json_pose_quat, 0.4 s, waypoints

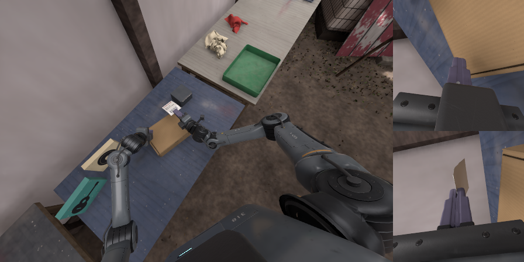R 590 -95 193, 95 24 -19, -18 -5 -98, 0. L 569 91 146, 49 -30 -82, -70 42 -58, 0. Base. Camera 208 -26 872, 30 -16 -94, -47 -88 0
{"right": {"position": [0.590, -0.095, 0.193], "rotation": [0.503, -0.608, 0.473, -0.392], "gripper": 0.000}, "left": {"position": [0.569, 0.091, 0.146], "rotation": [0.149, -0.470, 0.829, -0.263], "gripper": 0.000}, "base": [0.000, 0.000, 0.000]}

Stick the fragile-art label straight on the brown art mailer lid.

{"right": {"position": [0.516, -0.011, 0.153], "rotation": [0.487, -0.601, 0.492, -0.399]}, "left": {"position": [0.569, 0.092, 0.145]}}
